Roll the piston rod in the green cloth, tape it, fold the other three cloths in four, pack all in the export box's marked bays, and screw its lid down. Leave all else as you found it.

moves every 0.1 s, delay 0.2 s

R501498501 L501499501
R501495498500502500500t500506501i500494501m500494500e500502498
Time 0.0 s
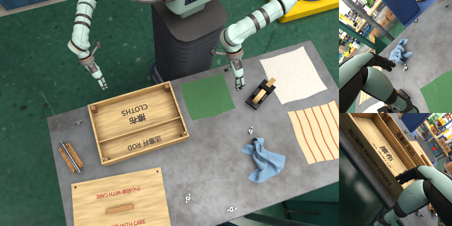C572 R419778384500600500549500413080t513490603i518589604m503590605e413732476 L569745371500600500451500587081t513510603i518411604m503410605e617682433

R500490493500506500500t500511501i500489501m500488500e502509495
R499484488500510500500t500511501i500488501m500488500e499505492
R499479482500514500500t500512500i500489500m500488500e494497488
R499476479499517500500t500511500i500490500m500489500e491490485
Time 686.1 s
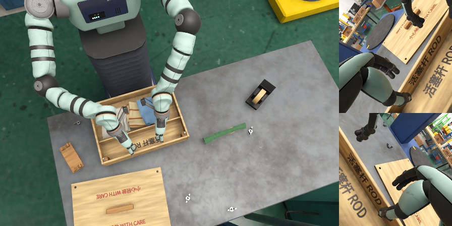C572 R458772304499600500555500417049t513508605i517571605m504570605e379733356 L492772318500600500495500600042t513488604i518433605m503433605e516683395

hold
hold
L500499501500499500500
hold
R499498501
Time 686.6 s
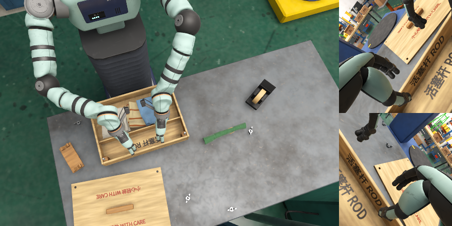C572 R459772304500600500555500416049t513508605i517571605m504570605e379733357 L492772318500600500494500600042t513488604i518433605m503433605e516684395

hold
R499498501
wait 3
B501505500
B502514500
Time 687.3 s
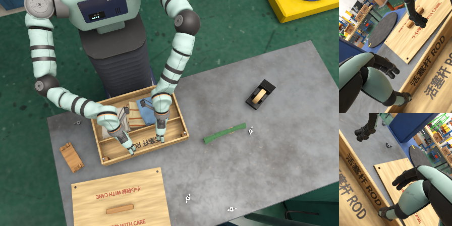C572 R458772304500600500555500416049t513508605i517571605m504570605e379733356 L492772318500600500494500600042t513488604i518433605m503433605e516684395

R502498502500500500500 B504524500
R506498503 B506533500
B507541500
B508549500
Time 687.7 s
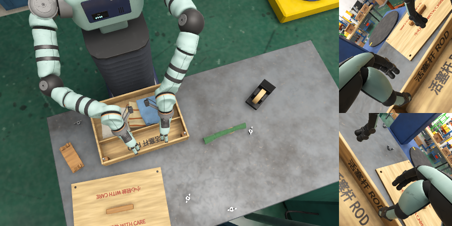C572 R467772306500600500555500416049t513508605i517571605m504570605e389732358 L500772319500600500494500600042t513488604i518433605m503433605e526684397

B509555500
B510560500
B510564501
B510566501
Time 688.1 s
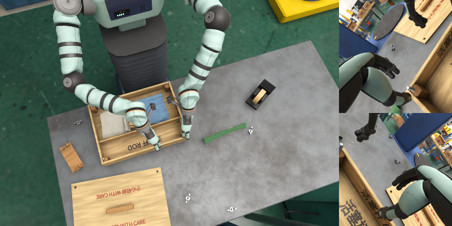C572 R492772309500600500555500416049t513508605i517571605m504570605e412733362 L525772323500600500494500600042t513488604i518433605m503433605e550684400

B511566500
B511566500
B510564500
B510560501
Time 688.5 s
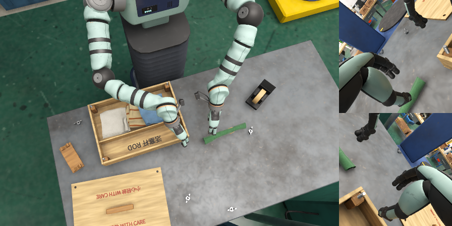C572 R522772314500600500555500416049t513508605i517571605m504570605e441733367 L555772328500600500494500600042t513488604i518433605m503433605e579684405

R498498501 B509555501
B508548500
B507541500
B506533500
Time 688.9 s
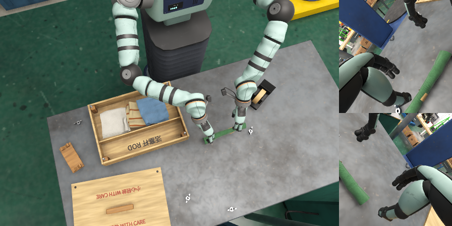C572 R547772319499600500555500417049t513508605i517571605m504570605e466733370 L580772332500600500494500600042t513488604i518433605m503433605e603684409

B504523500
B502513500
hold
hold
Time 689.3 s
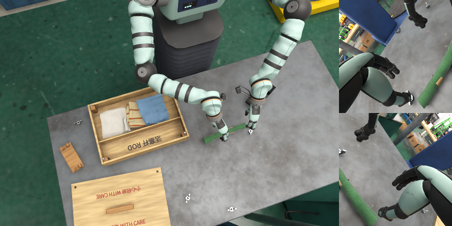C572 R558772320499600500555500417049t513508605i517571605m504570605e477733372 L591772334499600500494500600042t513488604i518433605m503433605e614683411

hold
hold
hold
hold
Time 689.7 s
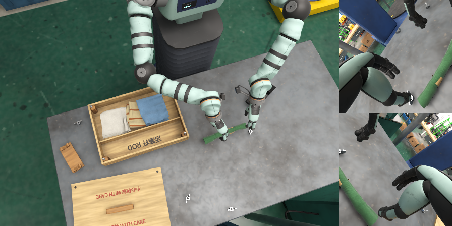C572 R556772320500600500555500417049t513508605i517571605m504570605e477733372 L589772333500600500494500600042t513488604i518433605m503433605e614684411

hold
hold
L498498502
hold
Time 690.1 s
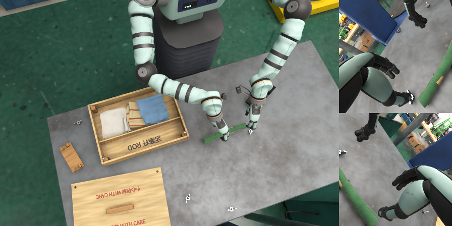C572 R557772320500600500555500417049t513508605i517571605m504570605e477733372 L590772334500600500494500600042t513488604i518433605m503433605e614684411

R499500501 L500500501
R500505501 L500505501
R499511501 L498512502
R498518501 L497519501
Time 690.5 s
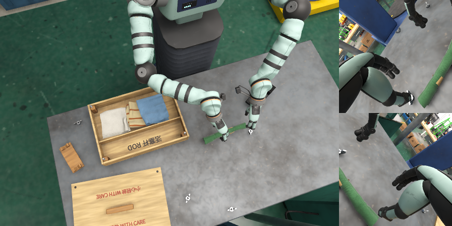C572 R557774320500600500555500416049t513508605i517571605m504570605e477733372 L590774333500600500494500600042t513488604i518433605m503433605e614684411

R497523501 L497523500
R496525500 L497525501
R497525501 L497524501
R497525501 L497524501
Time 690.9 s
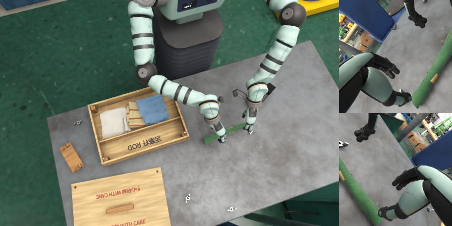C572 R556783320500600500555500417049t513508605i517571605m504570605e477737374 L589783333500600500494500600042t513488604i518433605m503433605e613693409

R497522501 L497522501
R498515501 L498516501e492515497
R499508501 L498509502
R499503502
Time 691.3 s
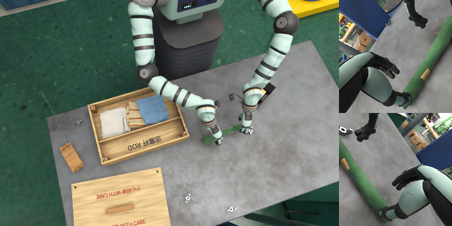C572 R555793319500600500555500416049t513508605i517571605m504570605e478741377 L588793333500600500494500600042t513488604i518433605m503433605e611701408

L500499502
hold
hold
hold
hold
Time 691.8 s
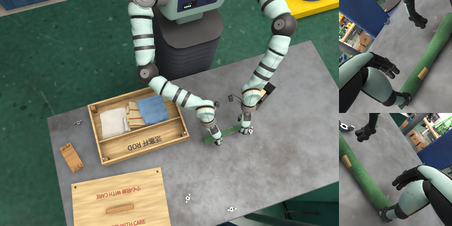C572 R555794319500600500555500417049t513508605i517571605m504570605e478742377 L588794333500600500494500600042t513488604i518433605m503433605e610702407

hold
L499498502
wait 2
R500501501 L500502502
R500505501 L500505502
R500509501 L500509502
R500511501 L500511502
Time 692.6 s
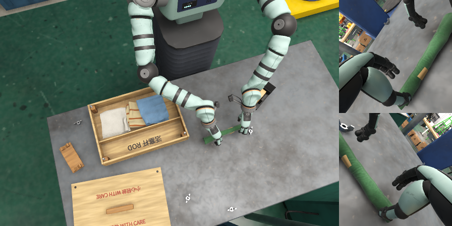C572 R555795319500600500555500417049t513508605i517571605m504570605e478742377 L588795333500600500494500600042t513488604i518433605m503433605e610703407

R500512501 L500512502
R500512502 L500512502
R499508502 L500509502
R500504501 L500504501
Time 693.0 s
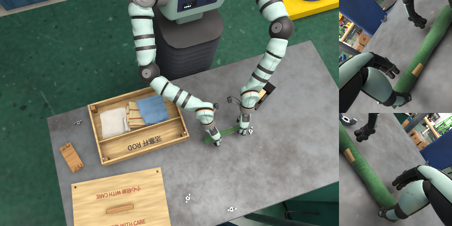C572 R555801319500600500555500417049t513508605i517571605m504570605e480744379 L588801333500600500494500600042t513488604i518433605m503433605e609708407

R500501501 L500501502
hold
hold
hold
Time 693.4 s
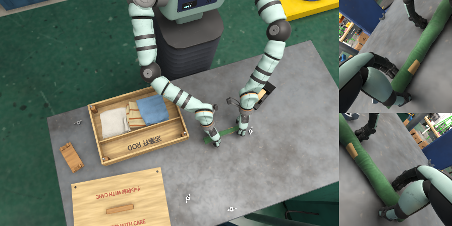C572 R555803319500600500555500416049t513508605i517571605m504570605e481744379 L588803333500600500494500600042t513488604i518433605m503433605e609710408

hold
Rt500502500i500498500m500497500 Lt500497500i500503500m500502500
Rt500504500i500495500m500495500 Lt500494500i500505500m500505500
Rt500504500
Rt500504500i500495500m500495500 Li500505500m500504500
Rt500504500i500495500m500495500 Lt500496500i500505500m500504500
Rt500504500i500495500m500495500 Li500505500m500504500
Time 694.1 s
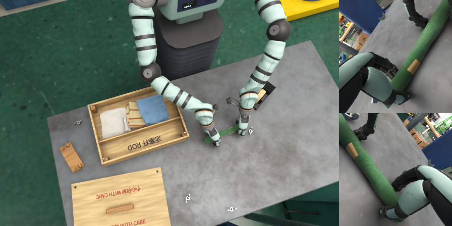C572 R555803319500600500555500417041t513512605i517566605m504566605e481744379 L588803333500600500494500600032t513483604i518438605m503438605e609710408

Rt500504500i500495500m500495500 Lt500497500i500505500m500504500
Rt500504500i500494500m500495500 Lt500497500i500505500m500504500
Rt500505500i500494500m500495500 Lt500496500i500506500m500504500
Rt500505500i500494500m500495500 Li500506499m500504500
